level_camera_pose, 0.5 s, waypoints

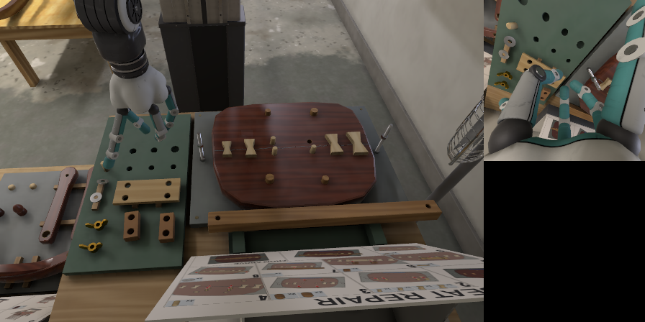R -180 453 432, 2 100 0, 96 -2 -27, 20, tips 0 -18 146, 112 -36 130, 11 15 147, -10 15 146, -109 -35 132. Base. Camera 1435, 0 79 61, 100 -1 0
R455613358502600500596498473020t500500500i500500500m500500500r500500500l500500500 B500500500

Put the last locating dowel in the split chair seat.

R425623357500600500599500488019t500501500i499500500l496499496
